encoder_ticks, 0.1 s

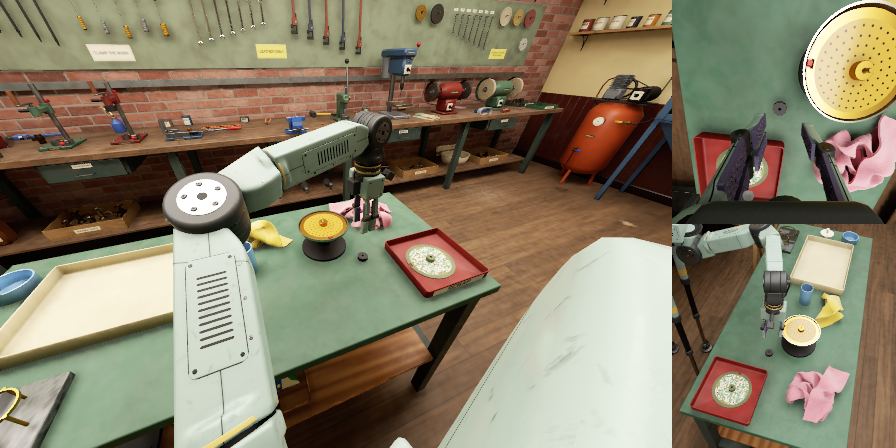R joints 9 113 87 79 68 98 11, 580 -440 148, 0 1 -100, 98 -19 0, 45. Torso joints 591. Base. Camera 224 -55 516, 63 -51 -59, -63 -78 0
2151,3339,3036,2945,2818,3159,2173,45,591,0,0,2048

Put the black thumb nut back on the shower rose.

2145,3325,3061,2979,2822,3119,1929,45,591,0,0,2048
